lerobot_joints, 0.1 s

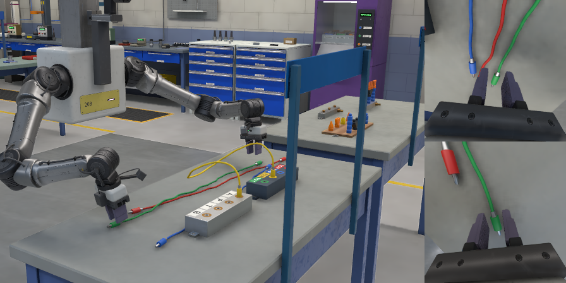R joints 31 45 -23 90 63 -97 123, 531 -385 854, 6 22 -97, 97 -24 0, 26. L joints 48 44 -42 87 58 -98 116, 581 350 892, 9 -2 -100, -100 1 -9, 26. Torso joints 323. Base. Camera 1564 -1449 1460, -53 81 -25, 83 55 1
{"right_j1.pos": 31.5, "right_j2.pos": 45.4, "right_j3.pos": -23.4, "right_j4.pos": 89.9, "right_j5.pos": 63.3, "right_j6.pos": -96.6, "right_j7.pos": 122.6, "right_grip.pos": 28, "left_j1.pos": 48.2, "left_j2.pos": 43.6, "left_j3.pos": -42.1, "left_j4.pos": 87.2, "left_j5.pos": 58.0, "left_j6.pos": -97.8, "left_j7.pos": 116.4, "left_grip.pos": 28, "t1.pos": 322.8, "forward.pos": 0.0, "left.pos": 0.0, "turn_left.pos": 0.0}

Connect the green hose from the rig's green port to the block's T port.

{"right_j1.pos": 35.4, "right_j2.pos": 45.2, "right_j3.pos": -27.8, "right_j4.pos": 91.6, "right_j5.pos": 58.3, "right_j6.pos": -102.2, "right_j7.pos": 126.1, "right_grip.pos": 28, "left_j1.pos": 49.4, "left_j2.pos": 44.4, "left_j3.pos": -43.8, "left_j4.pos": 85.1, "left_j5.pos": 57.1, "left_j6.pos": -99.3, "left_j7.pos": 112.1, "left_grip.pos": 28, "t1.pos": 322.7, "forward.pos": -0.1, "left.pos": 0.0, "turn_left.pos": 0.0}
